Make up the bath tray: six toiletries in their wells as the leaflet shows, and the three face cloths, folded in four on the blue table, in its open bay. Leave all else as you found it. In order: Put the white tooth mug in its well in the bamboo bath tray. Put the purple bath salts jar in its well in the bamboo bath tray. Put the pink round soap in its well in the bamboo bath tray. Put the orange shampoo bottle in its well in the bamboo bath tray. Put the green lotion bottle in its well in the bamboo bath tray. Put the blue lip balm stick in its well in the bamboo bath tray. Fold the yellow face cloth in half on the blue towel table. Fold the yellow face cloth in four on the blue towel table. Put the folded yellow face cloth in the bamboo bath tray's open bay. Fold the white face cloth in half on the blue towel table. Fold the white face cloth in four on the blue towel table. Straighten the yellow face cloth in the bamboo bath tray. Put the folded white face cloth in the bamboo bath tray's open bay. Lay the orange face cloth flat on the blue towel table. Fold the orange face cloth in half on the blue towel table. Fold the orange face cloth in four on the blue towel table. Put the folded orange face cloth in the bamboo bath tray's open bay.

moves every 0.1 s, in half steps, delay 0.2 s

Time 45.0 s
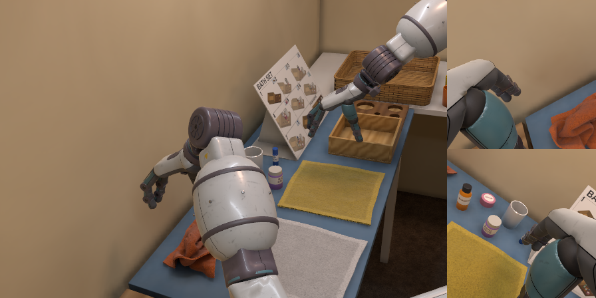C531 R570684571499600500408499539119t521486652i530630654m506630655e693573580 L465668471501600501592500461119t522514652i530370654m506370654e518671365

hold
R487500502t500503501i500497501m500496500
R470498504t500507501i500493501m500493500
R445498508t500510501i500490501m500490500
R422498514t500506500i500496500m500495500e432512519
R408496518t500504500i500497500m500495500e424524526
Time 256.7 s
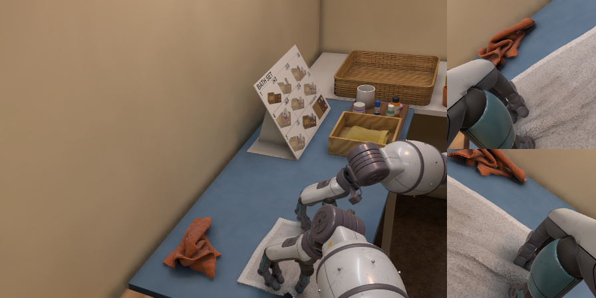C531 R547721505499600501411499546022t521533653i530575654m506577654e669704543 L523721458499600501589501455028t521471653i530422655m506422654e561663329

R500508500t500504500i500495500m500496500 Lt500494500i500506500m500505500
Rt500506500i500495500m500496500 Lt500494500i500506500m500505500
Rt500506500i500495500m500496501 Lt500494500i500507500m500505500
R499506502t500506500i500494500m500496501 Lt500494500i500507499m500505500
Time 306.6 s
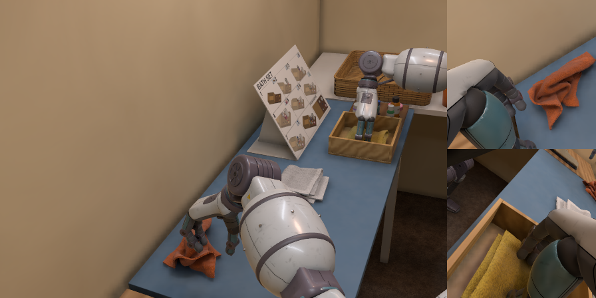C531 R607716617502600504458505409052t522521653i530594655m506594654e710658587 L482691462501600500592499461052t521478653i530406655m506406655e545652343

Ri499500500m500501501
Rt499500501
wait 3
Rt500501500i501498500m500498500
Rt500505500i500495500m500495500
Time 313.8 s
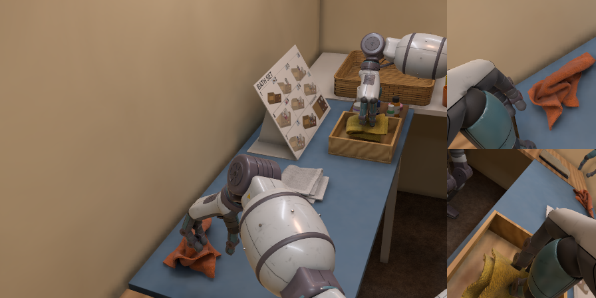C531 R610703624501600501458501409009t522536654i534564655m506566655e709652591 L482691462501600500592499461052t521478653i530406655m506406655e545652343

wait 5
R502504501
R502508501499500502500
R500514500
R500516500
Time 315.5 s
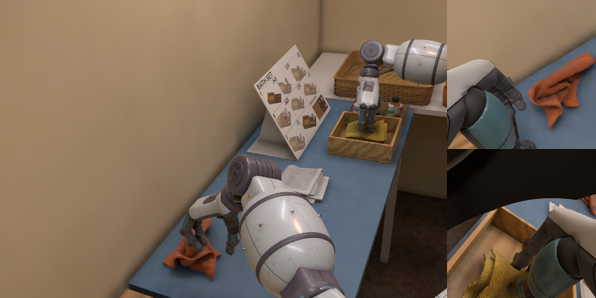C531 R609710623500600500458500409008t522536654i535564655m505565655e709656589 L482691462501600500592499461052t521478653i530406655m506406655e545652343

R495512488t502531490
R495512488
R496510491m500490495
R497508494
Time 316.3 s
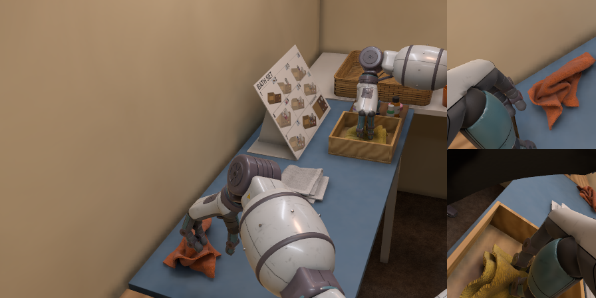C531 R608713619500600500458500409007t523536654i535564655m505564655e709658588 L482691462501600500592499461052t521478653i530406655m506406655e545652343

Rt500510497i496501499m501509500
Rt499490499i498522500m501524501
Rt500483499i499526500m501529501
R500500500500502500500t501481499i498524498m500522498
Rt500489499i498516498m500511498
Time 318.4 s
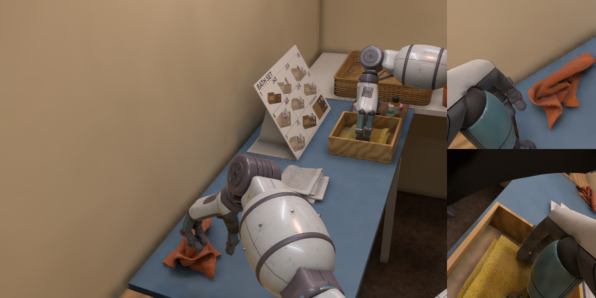C531 R608712619500600500457500410057t521519653i530596654m506597654e709657588 L482691462501600500592499461052t521478653i530406655m506406655e545652343

R500494500
R500494500
R500496500
R500498500
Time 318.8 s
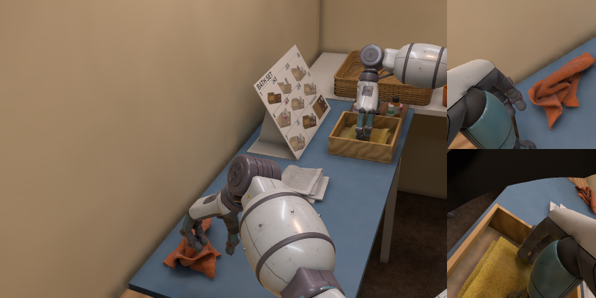C531 R608711619500600500457500410057t521519653i530596654m506597654e709657588 L482691462501600500592499461052t521478653i530406655m506406655e545652343

hold
hold
R500490500
R499478502
R496464503500504500500
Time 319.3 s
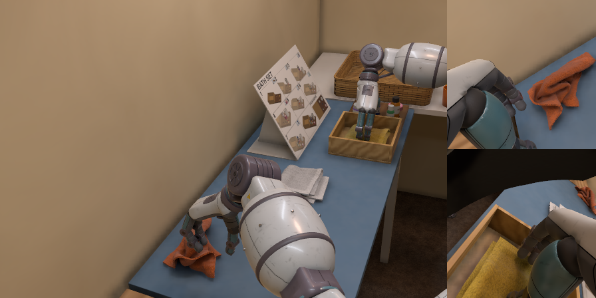C531 R608711619500600500457500410057t521519653i530596654m506597654e709657588 L482691462501600500592499461052t521478653i530406655m506406655e545652343

R495458504498506499500
R489462508500514500500
R483470511500522500500
R478478511500526500500
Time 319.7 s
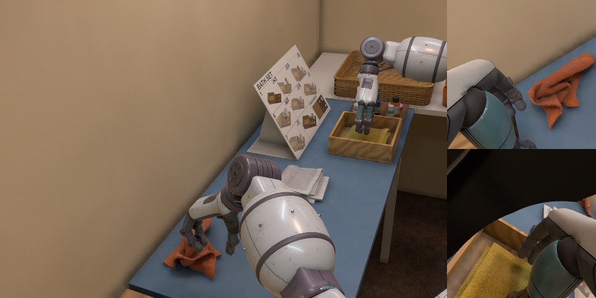C531 R607703620500600500453500412057t521519653i530596654m506597654e710654590 L482691462501600500592499461052t521478653i530406655m506406655e545652343

R477480512500528500500
R481486510500524500500
R484490507499518502500
R491494504
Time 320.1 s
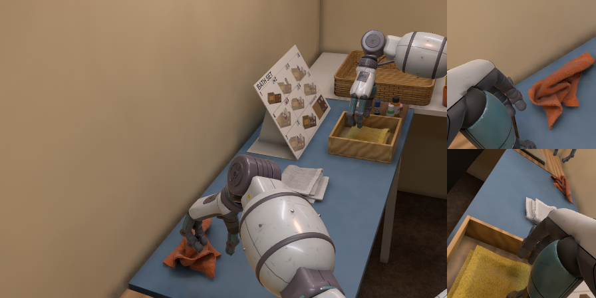C531 R603699623501600500438500422057t521519653i530596654m506597654e710654590 L482691462501600500592499461052t521478653i530406655m506406655e545652343

hold
hold
R500502500500506500500t500502500i500498500m500498500
R501502498500514500500t500505500i500495500m500495500
R503502499500524500500t501506500i500497500m500498500
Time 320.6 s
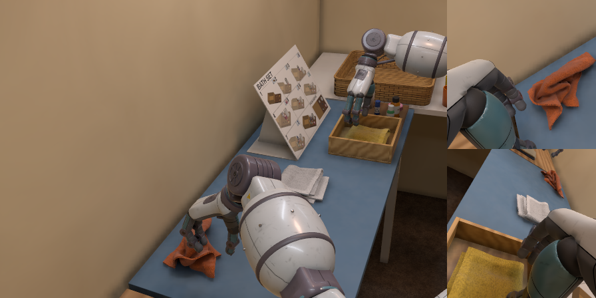C531 R601698623500600499435499424057t521519653i530596654m506597654e710654589 L482691462501600500592499461052t521478653i530406655m506406655e545652343

R503502499500530500500t500501500i500499500
R503500499502534501500t500501500i500499500m500499500e538498489
R501502498502534501500t500508499i500494499m500496499
R501502498500534500500t500501500i500499500m500499500
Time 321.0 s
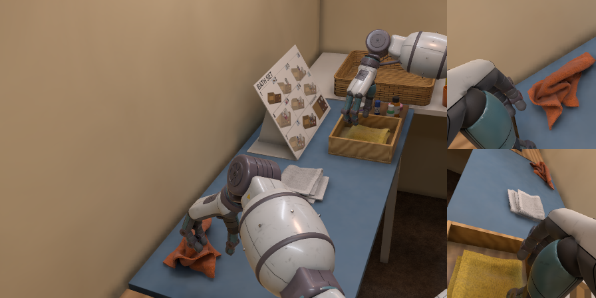C531 R602699623500600499425499434049t522524653i530593654m506594654e714655588 L482691462501600500592499461052t521478653i530406655m506406655e545652343

R501504498500534500500
R503502499499534502500m500501501
R503502499501534503500
R503504499502534501500
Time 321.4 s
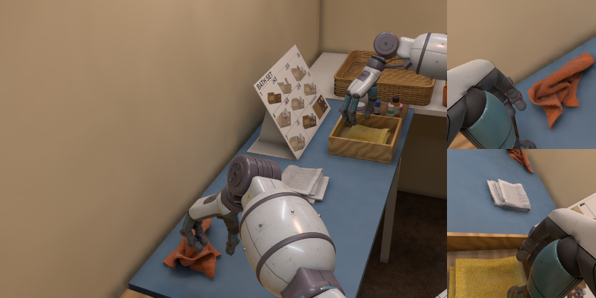C531 R602699623500600500410500457046t521526653i530591654m506592654e722655585 L482691462501600500592499461052t521478653i530406655m506406655e545652343

R501502498502534501500
R501502498500534500500
R501504498500532500500
R501504498500532500500
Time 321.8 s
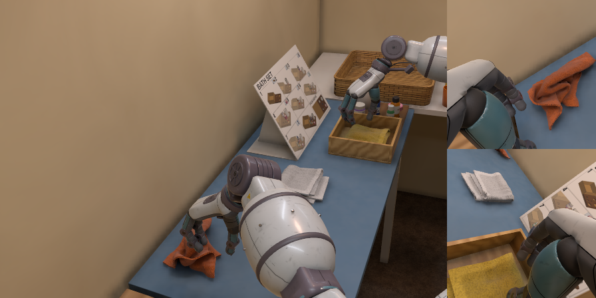C531 R602699622499600500402499480047t521525653i530592654m506592655e728658581 L482691462501600500592499461052t521478653i530406655m506406655e545652343

R501504498501534503500
R501504498502534501500
R503506499502534501500
R501510498500534500500
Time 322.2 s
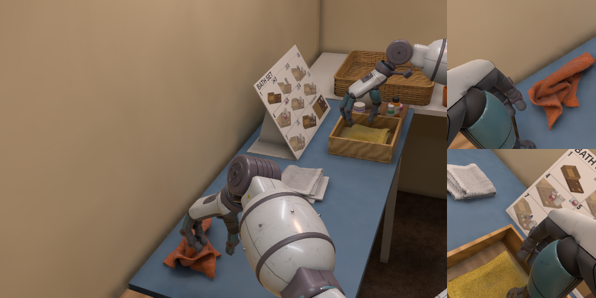C531 R602700622499600500400499500047t521525653i530592654m506592655e731659579 L482691462501600500592499461052t521478653i530406655m506406655e545652343

R501516498500534500500
R500518500500534500500
R500524500500532500500
R501534498500524500500
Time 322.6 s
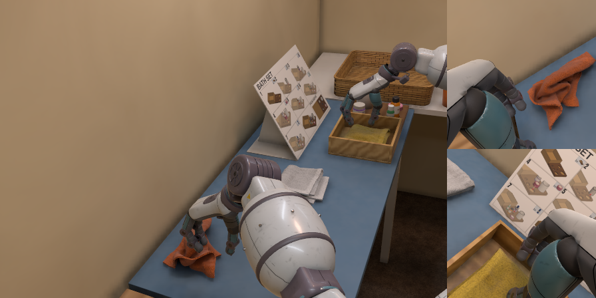C531 R603702622499600500404499527047t521525653i530592654m506592655e733665574 L482691462501600500592499461052t521478653i530406655m506406655e545652343

R500540500503516499500
R501542498
R500534500
R500520500500500500500
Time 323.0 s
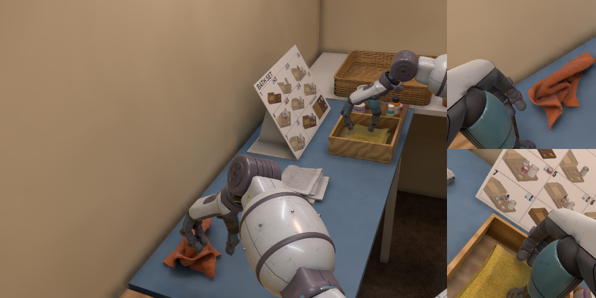C531 R603708622499600500409499541047t521525653i530592654m506592655e733669571 L482691462501600500592499461052t521478653i530406655m506406655e545652343

hold
hold
hold
R500504500
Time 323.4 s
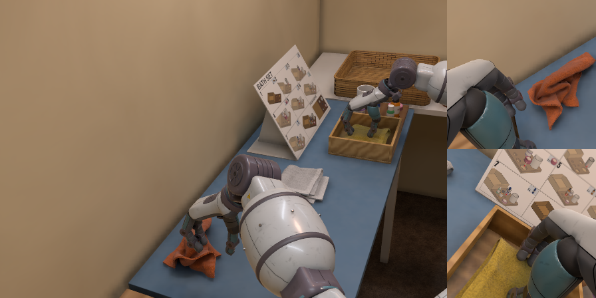C531 R603713622499600501409499542047t521525653i530592654m506592655e733671569 L482691462501600500592499461052t521478653i530406655m506406655e545652343

R500508500
R500510500
R500508500
R500506500
hold
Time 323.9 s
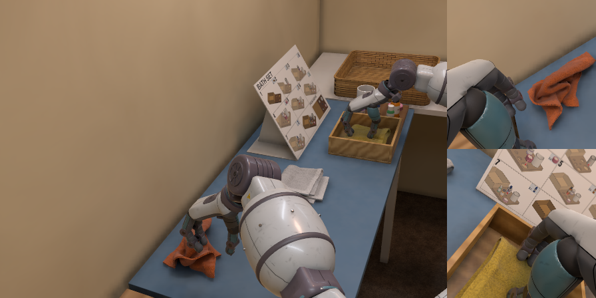C531 R603714622499600501409499542047t521525653i530592654m506592655e732671569 L482691462501600500592499461052t521478653i530406655m506406655e545652343

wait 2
R502502501
R502504501
R500508500
R500510500
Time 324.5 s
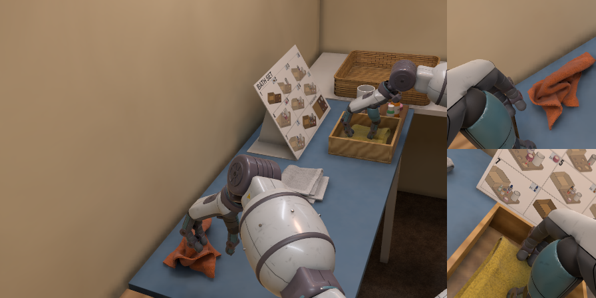C531 R603715622499600501409499542047t521525653i530592654m506592655e733671569 L482691462501600500592499461052t521478653i530406655m506406655e545652343

R500510500m500500499
R500510500t500499500
hold
hold
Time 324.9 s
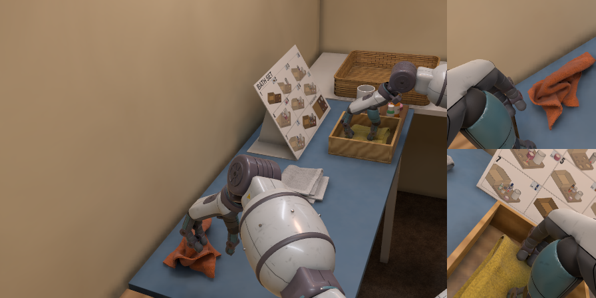C531 R603716622499600501409499542047t521525653i530592654m506592654e732672568 L482691462501600500592499461052t521478653i530406655m506406655e545652343

R500506500m500500501
R500508500
Ri501500500
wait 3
Ri500501501m499500501
R501508498499500502500
R501510498501500503500
R503508499501500503500m500501500
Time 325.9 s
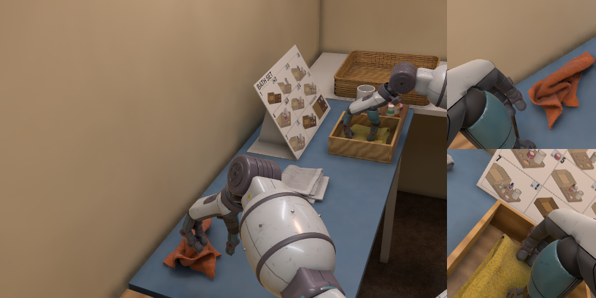C531 R602717622499600501409498542047t521524653i530591655m506591654e732672568 L482691462501600500592499461052t521478653i530406655m506406655e545652343

R502508501t501499500i500501500
hold
hold
hold
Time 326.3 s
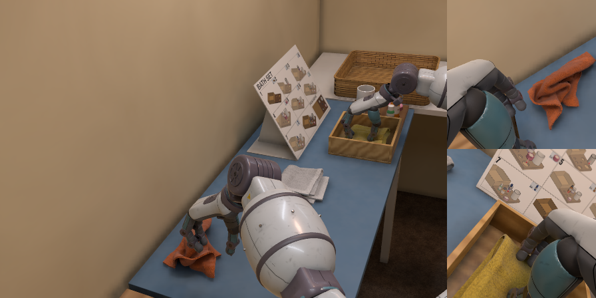C531 R603717622497600502409496542047t521524653i530591655m506592654e733673567 L482691462501600500592499461052t521478653i530406655m506406655e545652343

Ri500501499
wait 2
Ri499501500m500501500
hold
Rt500501500m500499500
Rt500504500i500497500m500496500
R500510500
Rt500504500i501497500m500496500
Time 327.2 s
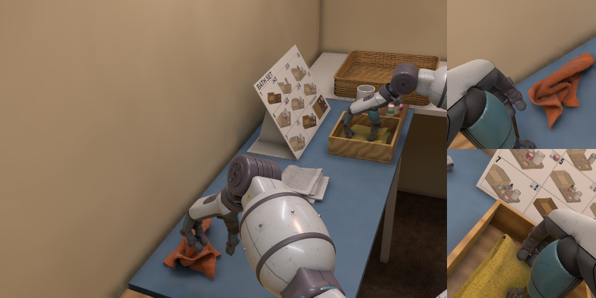C531 R603717622497600502409497542046t521525653i529592654m506590654e733673567 L482691462501600500592499461052t521478653i530406655m506406655e545652343

R498508499t500504500i501497500m500496500
Rt500504500i500497500m500496500
Rt500504500i500497500m500496500
Rt500505500i500497500m500496500
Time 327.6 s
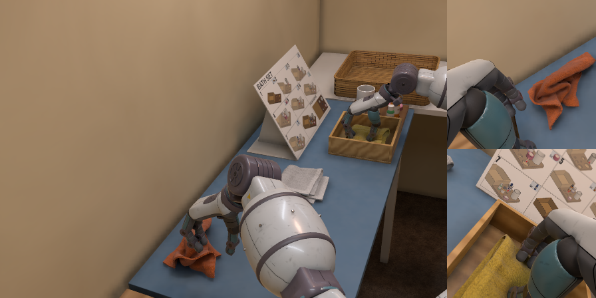C531 R603717622497600502409497542039t521527653i530588654m506586654e733673567 L482691462501600500592499461052t521478653i530406655m506406655e545652343

Ri500497500m500496500
Rt500505500i500497500m500496500
Rt500505500i500497501m500496501
Rt500506499i500496500m500496500
